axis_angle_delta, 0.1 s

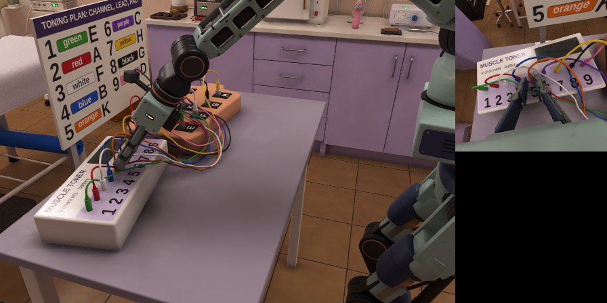R 671 391 112, 54 18 -82, 30 -95 0, 19. Base. Camera 133 965 549, 38 -78 -49, -90 -44 -1

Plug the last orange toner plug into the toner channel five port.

position: -2.4 -0.8 3.3; rotation: -0.44 0.90 0.00 2.3; gripper: 5.8
base: 0.0 0.0 0.0
